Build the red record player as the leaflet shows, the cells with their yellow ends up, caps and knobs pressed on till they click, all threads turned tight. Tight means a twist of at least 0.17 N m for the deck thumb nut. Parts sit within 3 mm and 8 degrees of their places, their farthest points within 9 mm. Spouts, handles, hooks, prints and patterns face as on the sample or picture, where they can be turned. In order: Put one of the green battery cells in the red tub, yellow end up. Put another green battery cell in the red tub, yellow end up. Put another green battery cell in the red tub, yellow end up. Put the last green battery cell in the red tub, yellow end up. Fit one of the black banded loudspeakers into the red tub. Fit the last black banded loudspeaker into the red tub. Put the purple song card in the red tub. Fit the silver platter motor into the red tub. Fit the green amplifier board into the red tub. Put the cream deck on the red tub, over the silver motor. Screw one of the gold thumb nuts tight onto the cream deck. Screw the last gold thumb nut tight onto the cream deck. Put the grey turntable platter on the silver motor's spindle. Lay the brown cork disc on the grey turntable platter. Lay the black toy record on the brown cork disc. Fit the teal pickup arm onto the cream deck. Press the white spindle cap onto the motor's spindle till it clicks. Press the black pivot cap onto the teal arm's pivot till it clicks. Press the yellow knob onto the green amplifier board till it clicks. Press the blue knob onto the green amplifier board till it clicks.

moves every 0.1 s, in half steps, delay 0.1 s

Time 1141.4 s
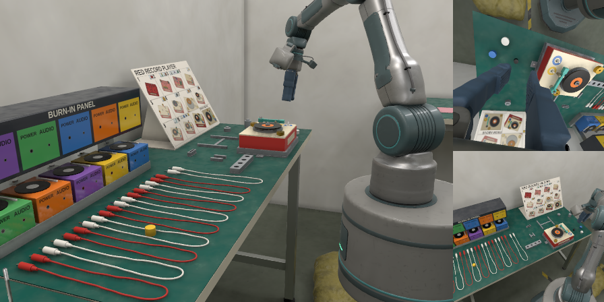C516 R556561618486598488465484408033e595469540

R538586526500498489500
R522584513501498493500
R510568503
R504548499
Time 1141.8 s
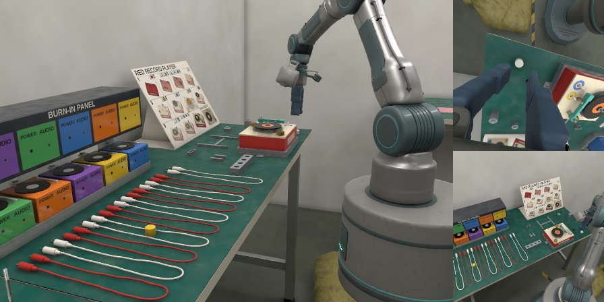C516 R564577624495599487465486407033e594475549

R502530499
R501520497
R501510497
hold
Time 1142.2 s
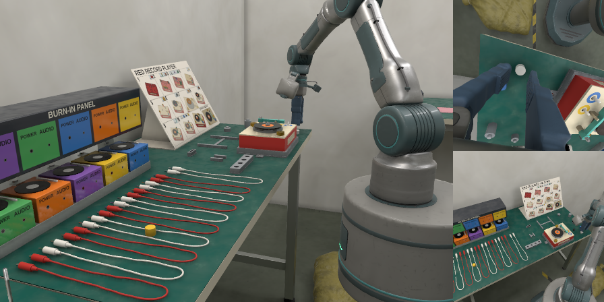C516 R565585625496599488465487407033e593477552

hold
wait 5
R499496496
hold
R501498497
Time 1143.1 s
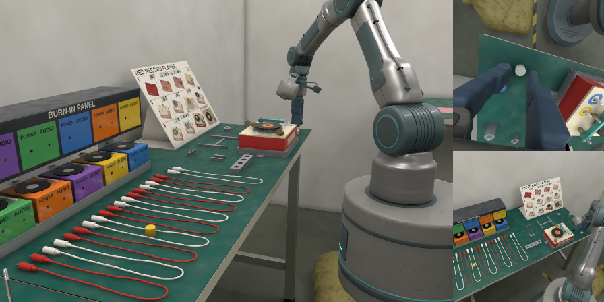C516 R564586624496599488465487407033e593478552

hold
hold
R501496497
hold
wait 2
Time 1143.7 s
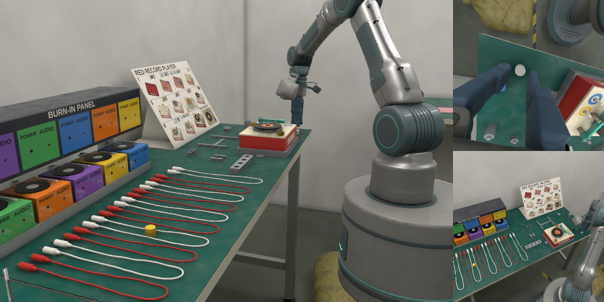C516 R564586624496599488465487407033e593477552

R501506497
R503514497
R503524497
R502528499
R503526501
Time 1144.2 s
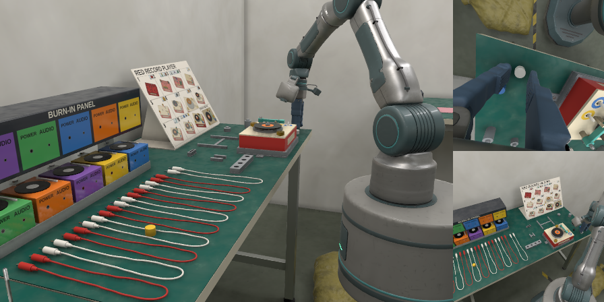C516 R565589624496599488465487407033e593478553

R503518503
hold
hold
hold
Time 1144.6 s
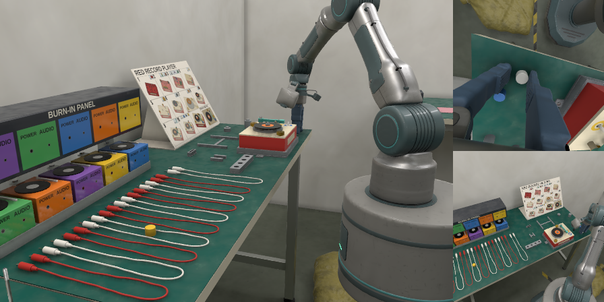C516 R565593625496599488465487407033e592480555

R501498497500500500467
hold
hold
hold
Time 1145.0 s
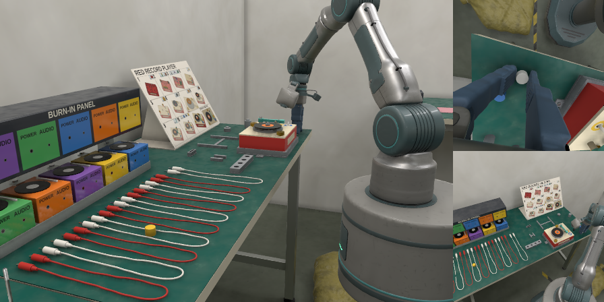C516 R565593625496599488465487407020e592480555

hold
hold
R501482497
R499464496
R492438486
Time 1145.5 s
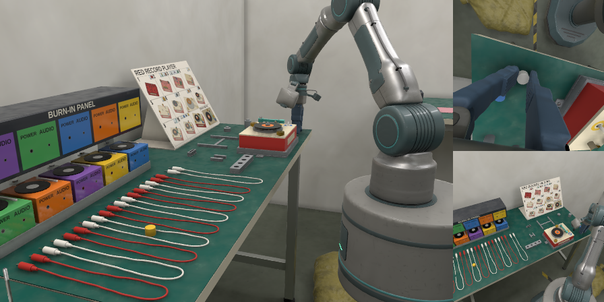C516 R565593625496599487465487407020e593480555

R484424470
R470420447
R459430428
R446444414500500500500
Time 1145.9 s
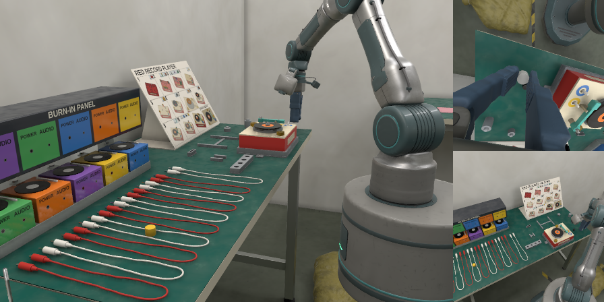C516 R561579620496599488465487407020e593474546

R443456406
R440464403
R442468403
R443470404
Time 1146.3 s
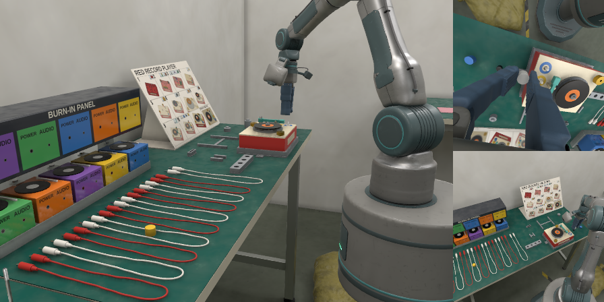C516 R550570602496599489465488407020e592466532

R444472408
R449474415501500502500
R455478425
R464484441
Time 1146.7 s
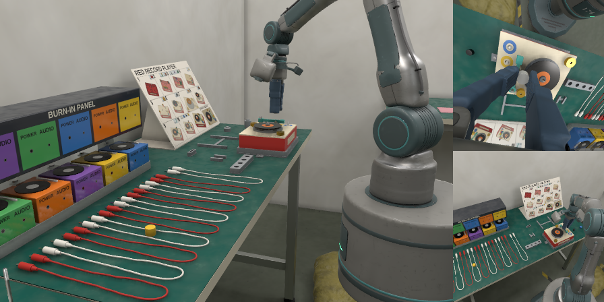C516 R538564583496599489465488407020e592462520

R475492458
R485498474
R491500484
R496500491
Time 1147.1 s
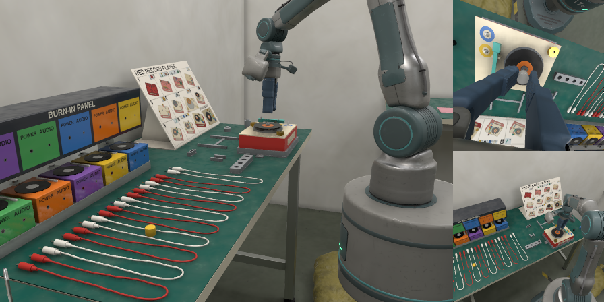C516 R532563574495599489465488407020e592461515

hold
hold
hold
R501498497
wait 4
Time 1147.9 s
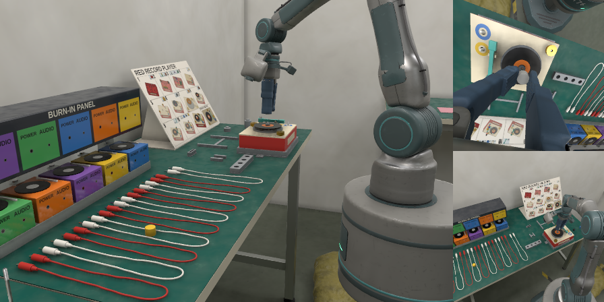C516 R532563573495599489465488407020e592461515

R501510497496500500500
R501520497493500499500
R502528499495500498500
R502524499497500499500
R503518497
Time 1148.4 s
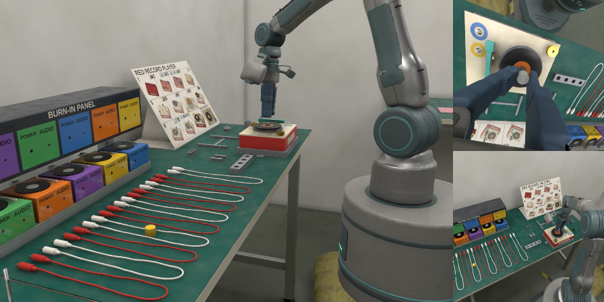C516 R531567573496599485465485407020e590462518

R501510497
R501506497
R501506497
R501504497
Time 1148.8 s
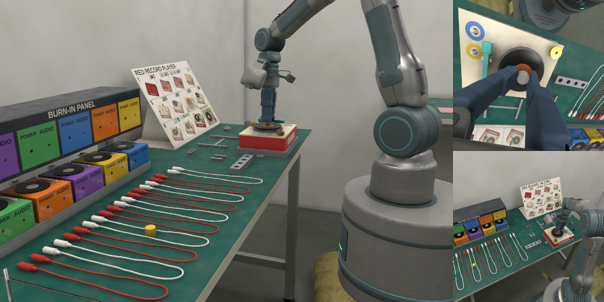C516 R532570573496599485465485408019e589462519

R501504497
R501510497
R501516497
R501522497
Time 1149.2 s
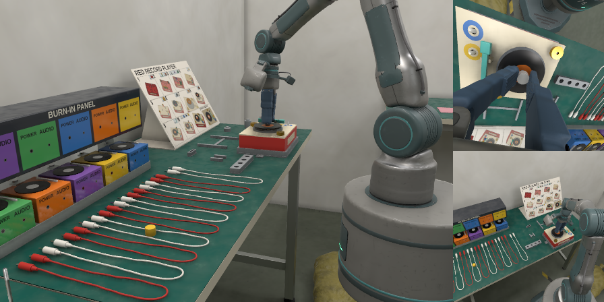C516 R531571573496599485465485408019e589463519

R501528497
R501530497
R501532497
hold
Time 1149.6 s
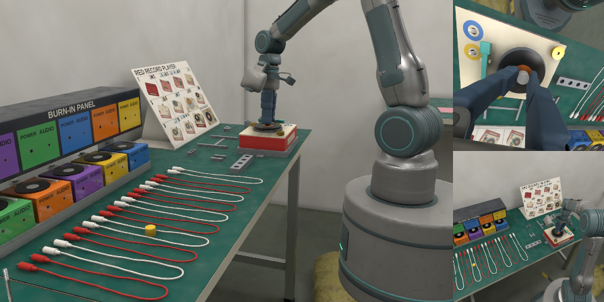C516 R532572573496599486465486407019e588463520

R501530497
R501522497
R501512497
R501506497
R501500497
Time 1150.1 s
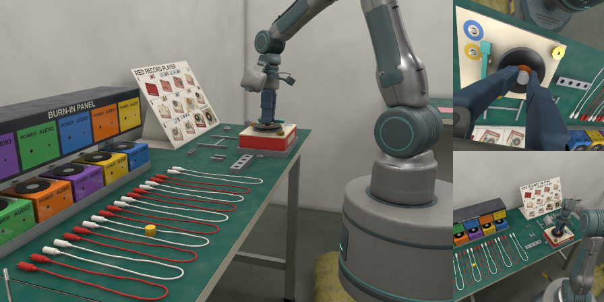C516 R531572573496599486465486407019e589463519

hold
hold
hold
R502500495500500500510
R502500495500500500505
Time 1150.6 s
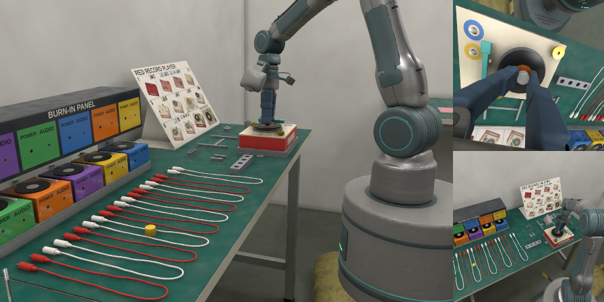C516 R531572574496599486465485407019e589463520

hold
hold
R501498497
hold
R500490496
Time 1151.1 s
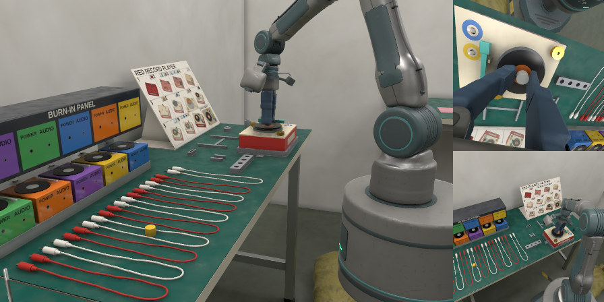C516 R531572573496599486465485407024e589463519

R501478497
R506466509
R512460530
R522466556498500501500
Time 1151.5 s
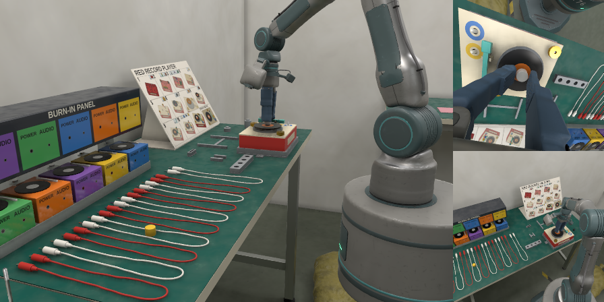C516 R532568574496599486465485407024e590462518

R530480581
R537494597496500501500
R539498603499500503500
R538502601499500503500
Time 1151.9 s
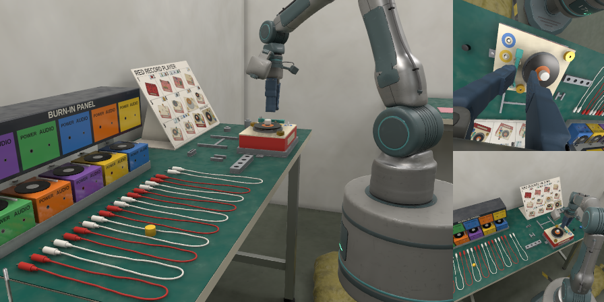C516 R537564589495599484465483408024e589465526

R537508599
R535526594500500500500
R533546584501500502500
R526562565501500502500
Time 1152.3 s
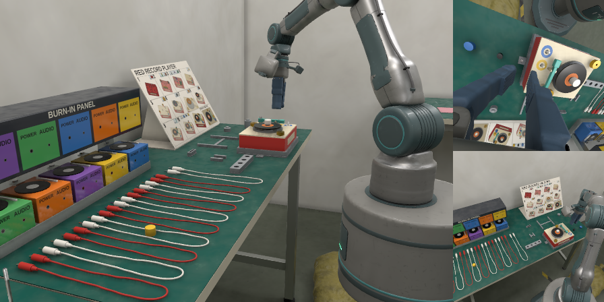C516 R545567609494598482466481408024e588471540

R516570541
R507566519
R504550505
R502532499
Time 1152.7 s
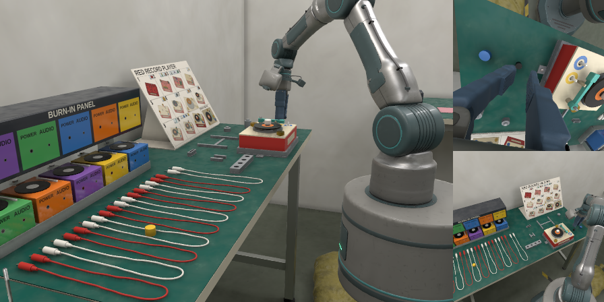C516 R548580620493598482466481408024e587479551

R501520497
R501510497
hold
hold
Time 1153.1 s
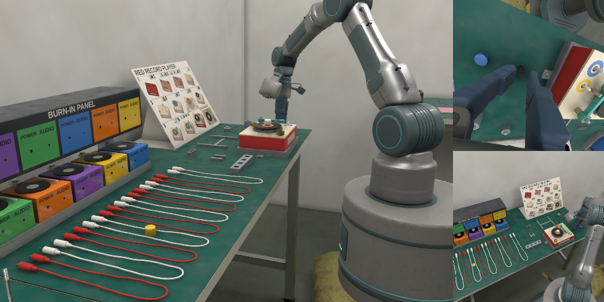C516 R548586620493598482466481408024e586480553

hold
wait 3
R502502499500500500504
R502510499
R501522497
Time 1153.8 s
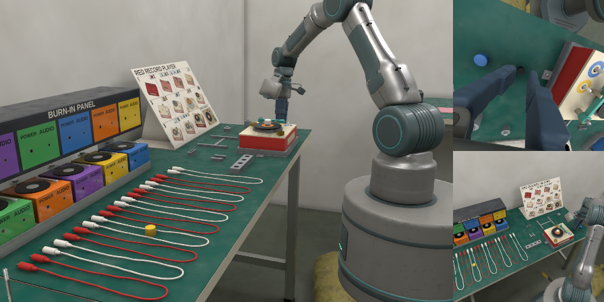C516 R549586620493598482466481408025e586480553

R503528497
R504528499
R503522503
R501512504
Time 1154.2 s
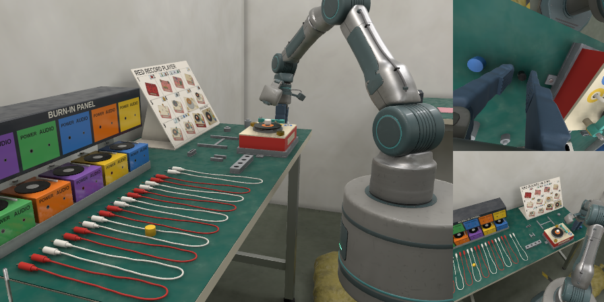C516 R549592620494598482466481408028e586482555

hold
hold
R501500497500500500472
hold
hold
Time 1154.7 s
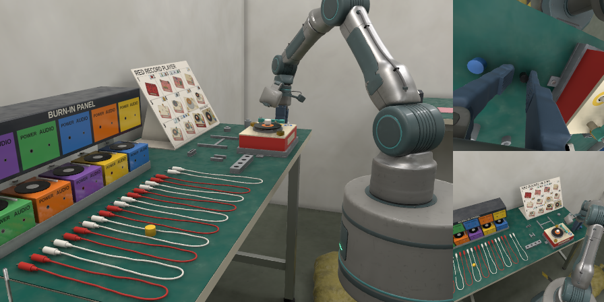C516 R549593620493598483466481408028e586483556

hold
hold
hold
hold
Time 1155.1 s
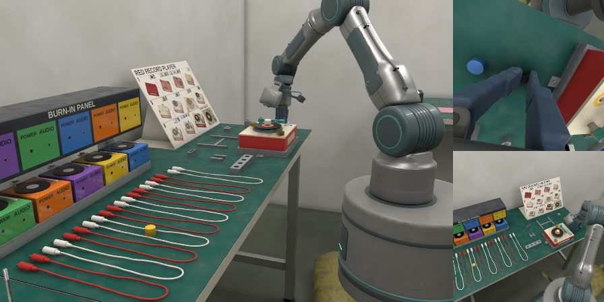C516 R549594620494598482466481408013e586483556

hold
R501482497
R498466494
R488444481
R476432467
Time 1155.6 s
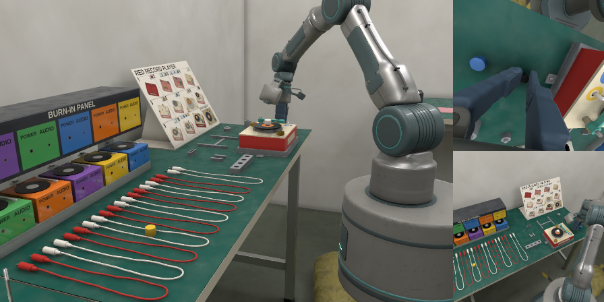C516 R549590620493598482466481408013e586482554

R462424448
R453424437
R448428430
R448434430
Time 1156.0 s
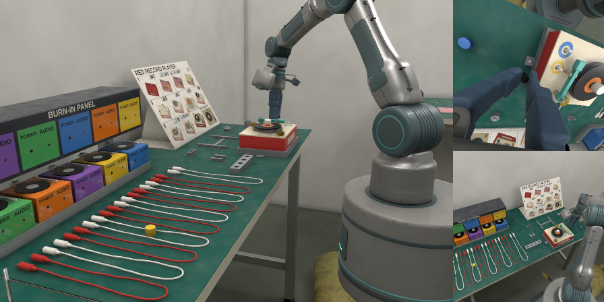C516 R540575609494598483466482408013e585475545

R453442435
R457450442
R466462453
R475474465
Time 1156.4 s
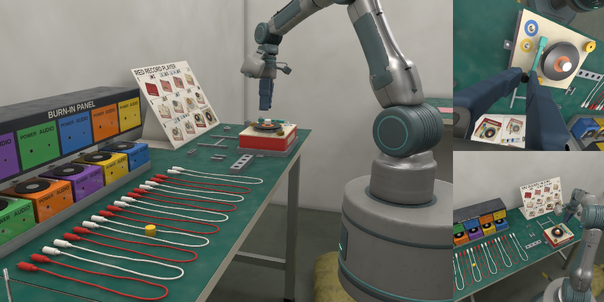C516 R531564597494598483466482408013e585469534

R487486477
R491494484500500500500
hold
hold
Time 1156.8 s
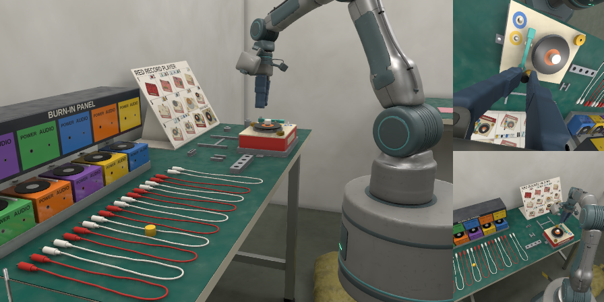C516 R527562593494598483466481408013e584468531

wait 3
R501498497
hold
hold
R502510499498500501500
R504522499496500501500
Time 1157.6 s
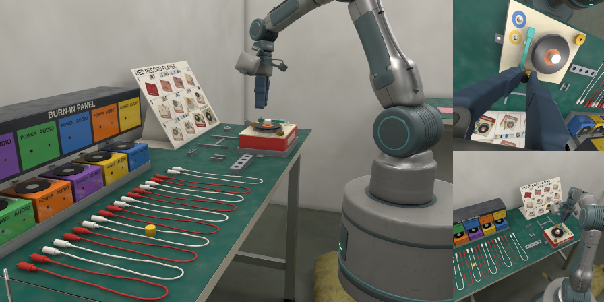C516 R527562593494598483466481408013e584468531

R504530499
R501526497
R501518497
R501510497
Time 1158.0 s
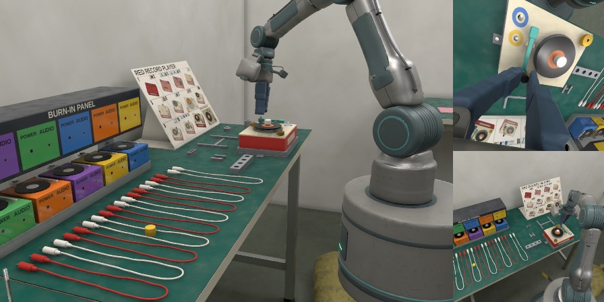C516 R528568593493598481466480408013e583469533

R501506497
R501506497
R501506497
R501506497
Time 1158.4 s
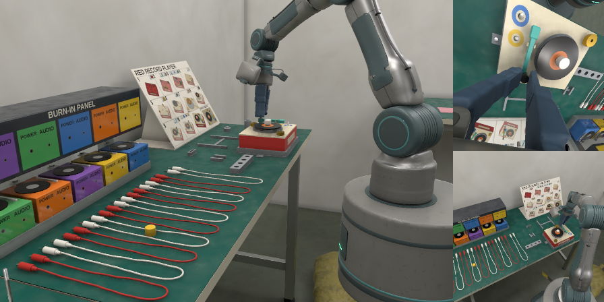C516 R528570593493598481466480408013e583470534

R501508497
R501514497
R501522497
R501528497
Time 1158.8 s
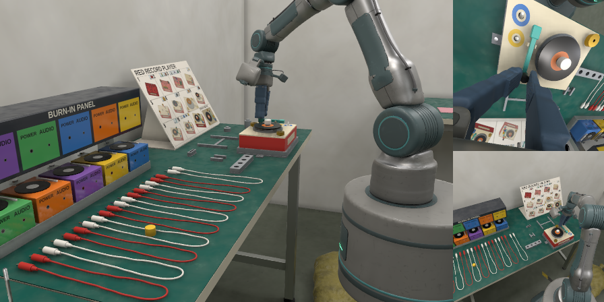C516 R528571593493598481466480408013e583470534

R501530497
R501532497
R501532497497500499500
R501530497
R501522497
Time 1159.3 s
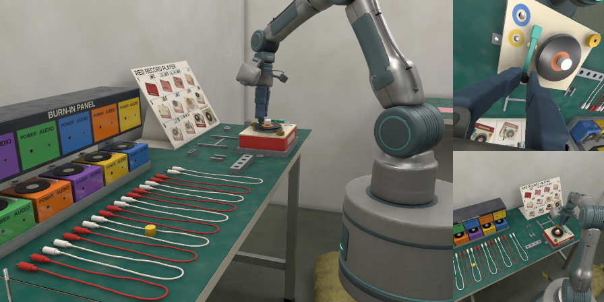C516 R528571593493598482466481408013e582470535

R501512497
R501506497
R501500497
hold
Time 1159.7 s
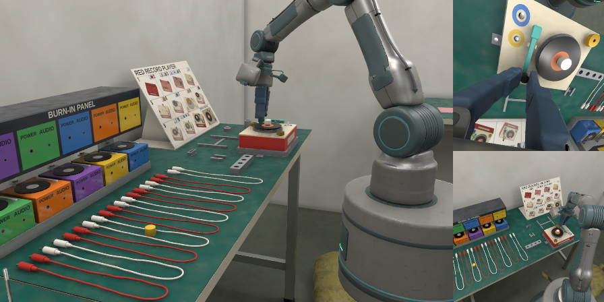C516 R528571593493598481466480408013e582470534

hold
R501500497500500500510
R501500497500500500505
R500500496
hold
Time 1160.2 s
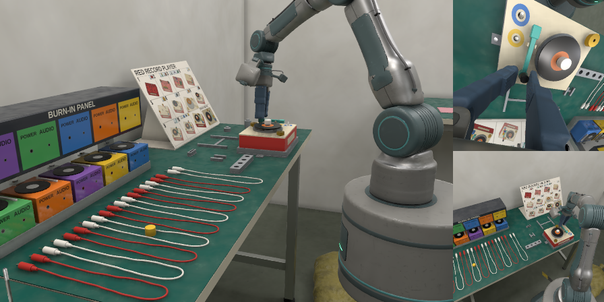C516 R527571593493598481466480408023e582470534

hold
hold
R501494497
R501482497
R500468494
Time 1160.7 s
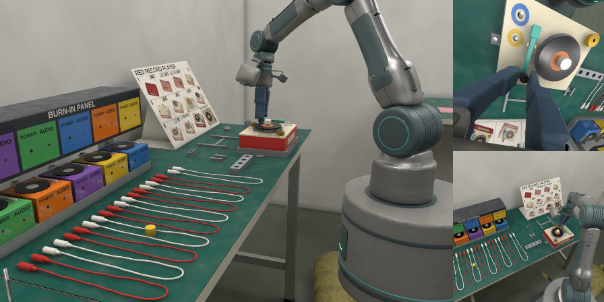C516 R527571593493598481466480408019e582470534

R491462471500504500500
R479464446502510499500
R465474417501516497500
R457486399501518497500
